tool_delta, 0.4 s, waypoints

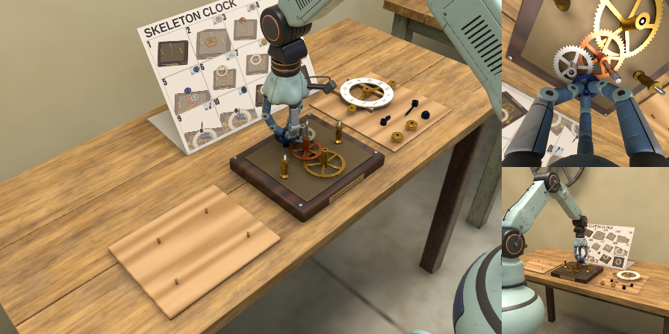R 56 678 892, 1 100 -1, -64 0 -77, 8, tips 0 -11 147, 12 6 147, -10 6 146. Base. Camera 758, -2 66 75, 100 3 0

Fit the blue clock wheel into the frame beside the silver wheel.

R500500499499499500506t500496500i504501500m497502500 B500500500
